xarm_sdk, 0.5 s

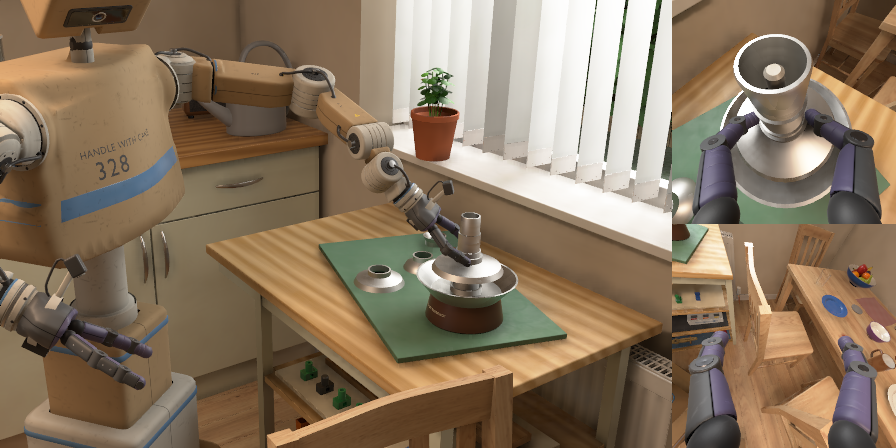R 359 -423 261, 82 28 -50, 46 -84 28, 126, tips 0 -74 146, 0 74 147. L 652 305 157, 75 5 -66, 6 -100 -2, 49, tips 0 32 145, 0 -34 146. Base. Camera 857 -1149 776, -29 89 -36, 95 32 1
right.set_servo_cartesian([358.6, -422.9, 261.1, 150.8, -54.9, 53.5])
right.set_gripper_position(850)
right.move_thumb(0.0, -74.4, 146.1)
right.move_index(0.0, 73.6, 146.7)
left.set_servo_cartesian([652.0, 304.5, 157.4, -178.4, -48.7, 2.1])
left.set_gripper_position(329)
left.move_thumb(0.0, 31.9, 145.1)
left.move_index(0.0, -33.5, 146.1)
base.move(0.0, 0.0, 0.0)

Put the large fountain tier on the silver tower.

right.set_servo_cartesian([358.7, -422.9, 261.1, 150.7, -54.9, 53.6])
left.set_servo_cartesian([651.9, 305.0, 145.8, -178.4, -48.8, 2.1])
left.set_gripper_position(231)
left.move_thumb(0.0, -0.5, 133.2)
left.move_index(0.0, 13.6, 125.1)
base.move(0.0, -0.1, 0.0)
